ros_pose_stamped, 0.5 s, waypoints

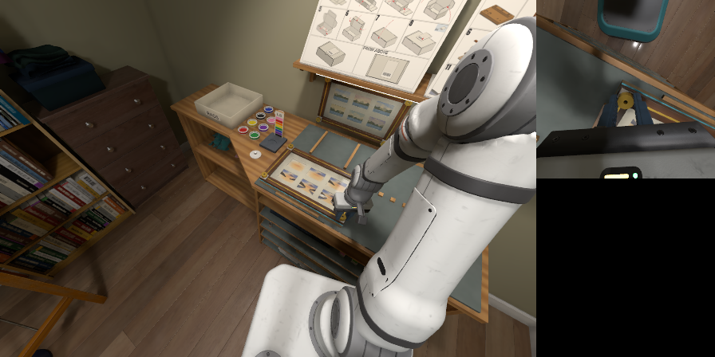R 394 14 885, 0 0 -100, -26 97 0, 25. Base. Camera -4 173 1526, 59 19 -78, 30 -95 0
pose: {position: {x: 0.3938, y: 0.0140, z: 0.8849}, orientation: {x: -0.130, y: 0.992, z: -0.001, w: 0.000}}
gripper: {position: 0.0245}
base: {forward: 0.0000, left: 0.0000, turn_left: 0.000}

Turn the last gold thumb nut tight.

pose: {position: {x: 0.3938, y: 0.0142, z: 0.8849}, orientation: {x: 0.332, y: 0.943, z: 0.000, w: 0.000}}
gripper: {position: 0.0154}
base: {forward: 0.0001, left: 0.0000, turn_left: 0.000}
